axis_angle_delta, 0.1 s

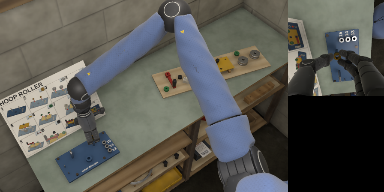R 614 -587 91, -2 0 -100, -39 92 1, 11, tips 0 -17 177, 15 18 178, -15 16 178. Base. Camera 376 228 1407, 0 -62 -79, -100 2 -2

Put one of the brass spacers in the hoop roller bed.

position: 0.0 0.0 -1.3; rotation: 0.06 -1.00 0.00 0.1; gripper: 0.0; thumb: 0.0 0.9 -0.3; index: 0.0 -1.0 -0.4; middle: 0.0 -0.7 -0.3
base: 0.0 0.0 0.0
